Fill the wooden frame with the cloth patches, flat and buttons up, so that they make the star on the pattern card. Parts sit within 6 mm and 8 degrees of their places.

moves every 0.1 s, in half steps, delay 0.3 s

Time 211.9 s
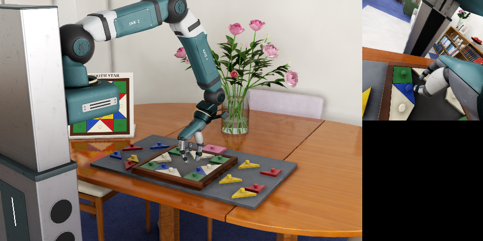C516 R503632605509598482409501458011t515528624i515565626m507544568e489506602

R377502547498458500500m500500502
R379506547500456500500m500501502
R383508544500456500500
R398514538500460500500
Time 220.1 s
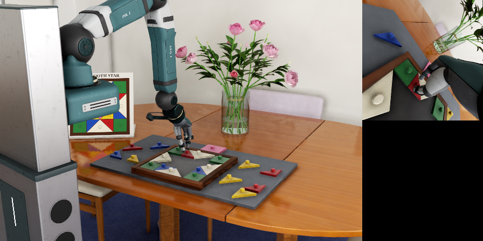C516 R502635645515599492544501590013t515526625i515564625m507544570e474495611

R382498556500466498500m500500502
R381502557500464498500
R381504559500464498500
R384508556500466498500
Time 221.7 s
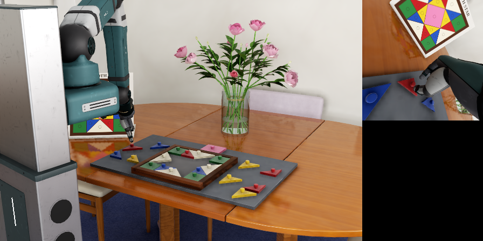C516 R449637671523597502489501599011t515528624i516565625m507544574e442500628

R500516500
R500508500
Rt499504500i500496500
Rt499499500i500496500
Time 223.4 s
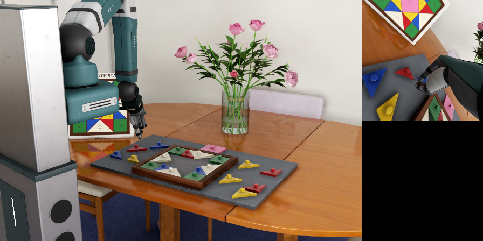C516 R464628651508600501527497596000t515538623i517553624m507544570e456489618

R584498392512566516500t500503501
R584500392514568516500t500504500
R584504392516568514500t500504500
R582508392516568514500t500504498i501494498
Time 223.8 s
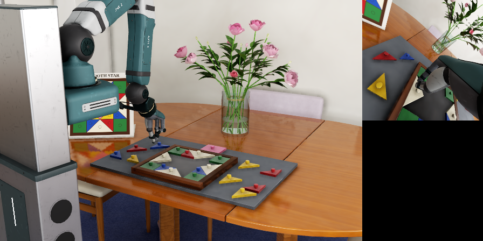C516 R480626631496600509567496574000t515539624i516552626m506544574e473488608

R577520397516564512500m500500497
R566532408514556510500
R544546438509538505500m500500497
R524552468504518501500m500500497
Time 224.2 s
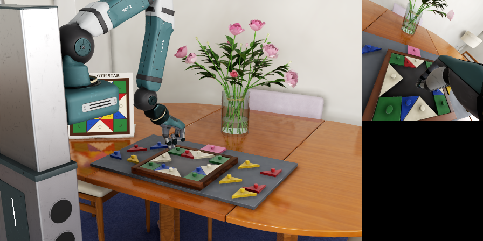C516 R495626610493597523594499534000t515540624i517552626m506544574e489492594

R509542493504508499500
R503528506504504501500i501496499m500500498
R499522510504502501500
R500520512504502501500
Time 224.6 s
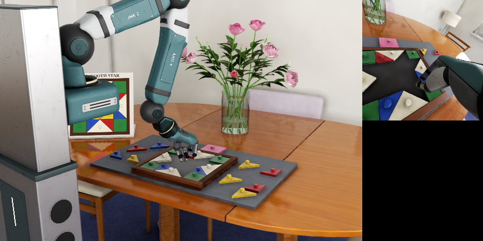C516 R503635601495595530599501512000t515540624i517551625m506544570e497502589

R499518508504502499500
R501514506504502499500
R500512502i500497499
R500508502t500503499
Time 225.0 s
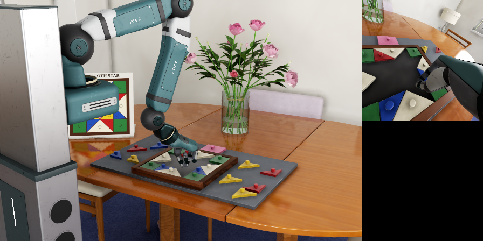C516 R503639603495594533599502510000t515540624i517551625m507544568e497507591

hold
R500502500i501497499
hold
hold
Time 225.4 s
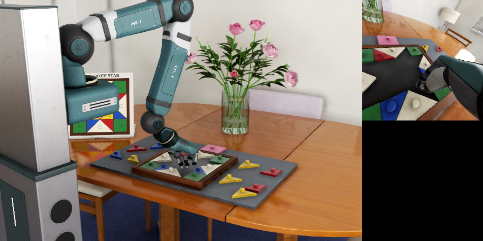C516 R503640604495594535600501509000t515539624i517550625m507544568e498508592

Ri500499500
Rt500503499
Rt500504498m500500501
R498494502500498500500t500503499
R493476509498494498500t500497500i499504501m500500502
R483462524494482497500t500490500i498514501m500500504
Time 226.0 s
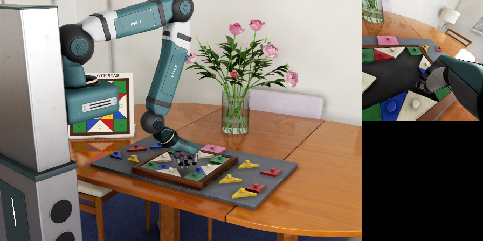C516 R503640604495594535600501509000t515539624i517551626m507544569e498508592

R463464551487464494500t500488500i498517501m500500505
R444474576482446488500i499511499
R434484592482436484500
R428492596482434484500t500499500i500501499
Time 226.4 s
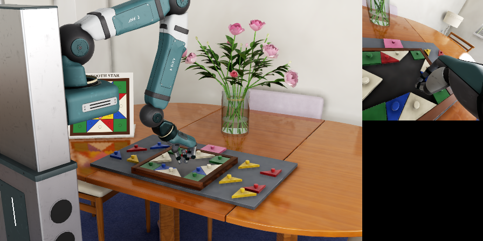C516 R499634609493595530597500523006t515532624i516562627m507544573e492500595

R426496597482434484500
R425498599483432482500
R423500599485432480500
R421502600485434480500
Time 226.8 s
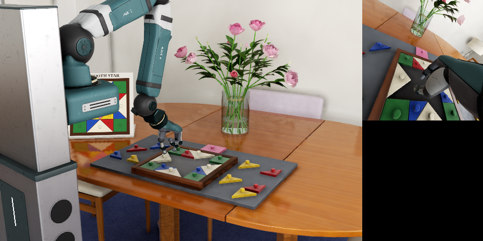C516 R486631626495599513577496564013t515527624i515566625m507544574e477495608

R420502598487436480500
R420504598489438477500
R418508596491438477500
R422512591491444479500
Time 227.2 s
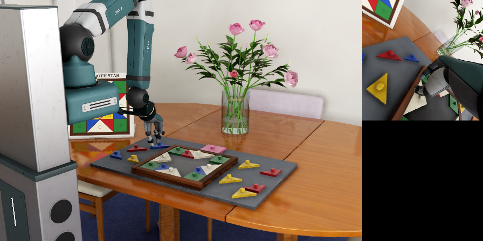C516 R471631646507600502538496592012t515528624i515566625m507544574e461493618

R434516578494452483500
R450520559496464486500
R468526533499480492500
R484524514500492498500
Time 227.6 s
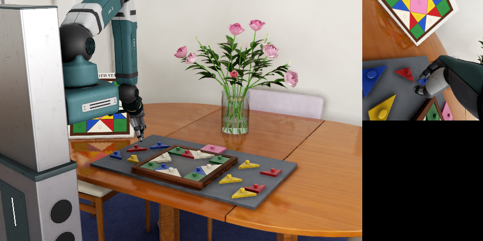C516 R458633664522598501499500600012t515528624i515566625m507544574e448494624

R492516503500498500500
hold
hold
hold
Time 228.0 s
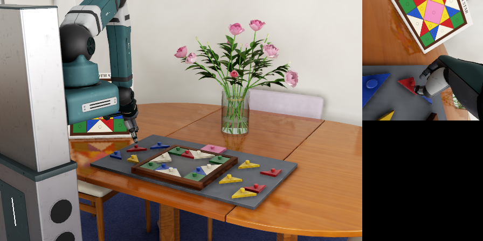C516 R454637668525597502489501599012t515528624i515566625m507544574e445499627

R500516500
R500530502
R500534502
R500528500t500503500i500497500
R500518498
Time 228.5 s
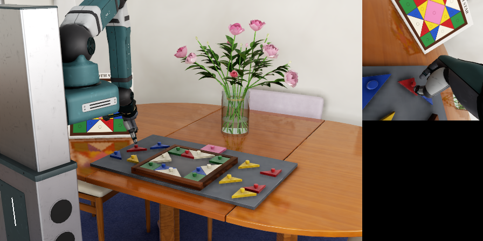C516 R454638668525597502489501599012t515528624i515566625m507544574e445501628

Rt500503500i500497500
Rt500503500i500496500
R500504500
Rt500502500i500496500
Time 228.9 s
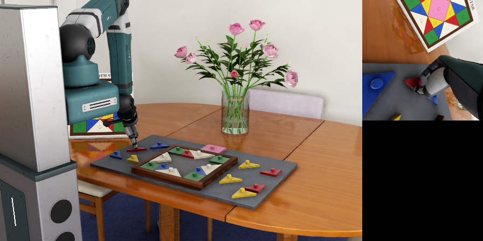C516 R454643668525597502490501599009t515530624i515564625m507544574e445505629

Rt500498501i501495500
Ri501495500
Rt500498500i501494500
Ri501494500
Ri501494500
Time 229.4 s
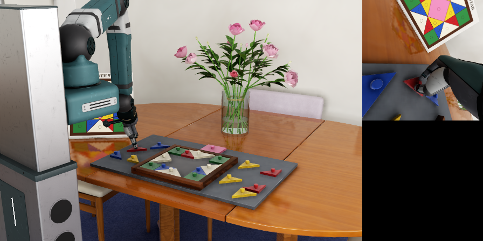C516 R454643668525597502490500599006t515530625i516559626m507544574e445505629

Rt501505499i501494498m500500499
Rt501509498i501492496m500500497
Ri501494497
R502500498m500500497
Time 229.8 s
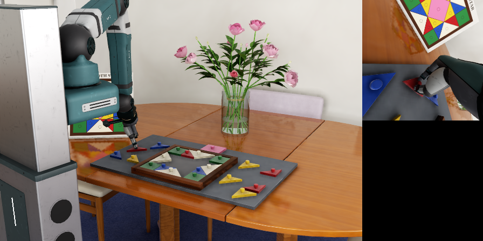C516 R454643669525597502490500599005t515529624i516555626m507544574e445505629

R504480497m500500497
R509456491500504502500t500507499m500500497
R527442464503520508500t500504499i500495498m500500497
R550442435504536516500i500496498m500500497
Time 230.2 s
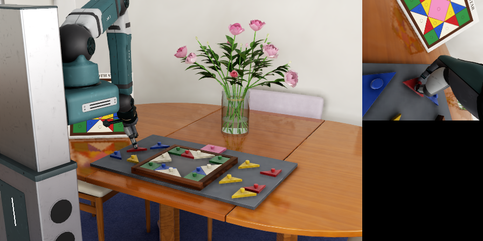C516 R454641668525597502490501599004t515531624i516556626m507544570e445503628

R567456416507548519500t501504499m500500499
R576470407507556521500
R577482401509560521500i501495498
R579486398511562521500t501505499i501494498
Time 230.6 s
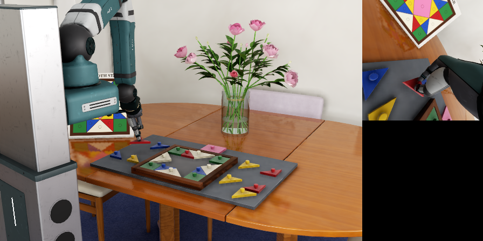C516 R460631659518598501507498600004t515531624i516556625m507544567e448494623

R581492396511564521500t501506499i501493498m500500499
R581494398513564518500t501507498m500500498
R581498398514566516500
R579500396514568516500m500500498
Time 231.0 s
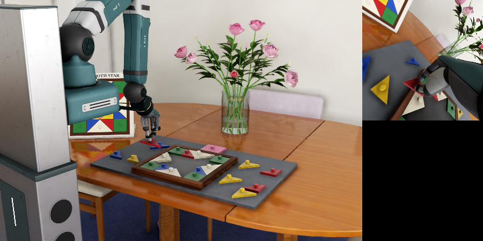C516 R476626637501600504553496584004t515531624i516556625m507544567e466488612

R579504395516568516500t501506499
R577508395516568514500
R569522402516562512500
R559534415514554510500
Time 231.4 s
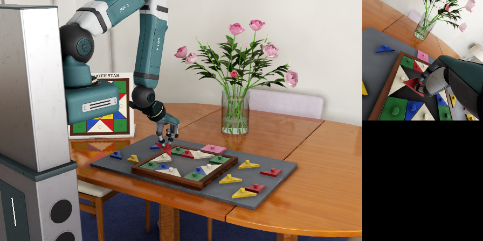C516 R491625617494598517586497550004t515531624i516556625m507544565e482489600

R541546442509536505500
R522550471504518501500
R509542495504508499500
R503528508506506501500t501505499i501496499
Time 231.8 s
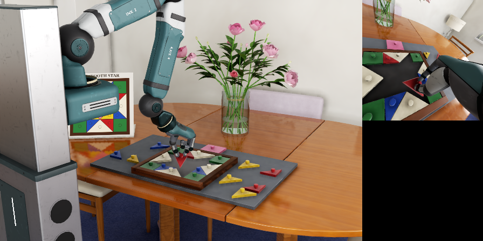C516 R502631602494596529599501515004t515531624i516556625m507544565e495497589

R500522512506506501500t500504499m500500501
R499520510506504501500m500500502
R499520508506504501500
R501516506506504501500m500500502
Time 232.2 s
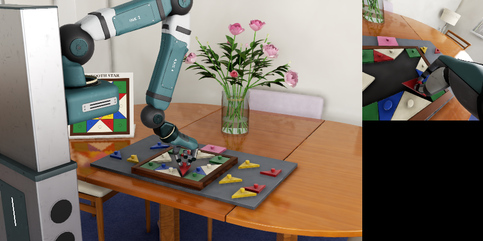C516 R503637602495594533599501510004t515531624i516557626m507544565e497504590

R501512504
hold
R500504500
hold
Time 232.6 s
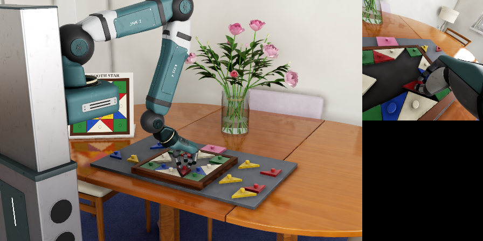C516 R503640604495593536600502508004t515531624i516556626m507544567e498508592

hold
R499500494504506499500
R500498486506510501500
R499500480502508502500
R499502476496502501500
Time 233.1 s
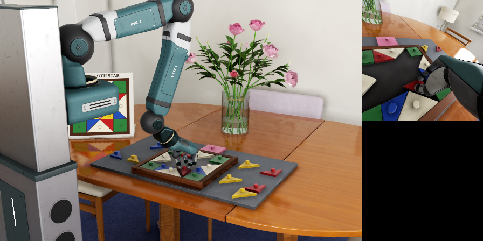C516 R503640604496593537600502506004t515531624i516556626m507544568e498509591

R501504478494500499500
R502504482t500503499i500497499
R501504490498500500500t500501500i500499500
R499504494498500500500t500499500i500501500
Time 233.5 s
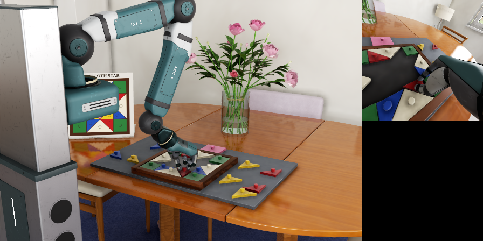C516 R503640599497593537600502503004t515531624i516556626m507544568e500509588

R500504498t500497500i500503500
Rt500495500i500505500
Rt500494500i499509499m500500502
Rt500499500i499507500m500499504
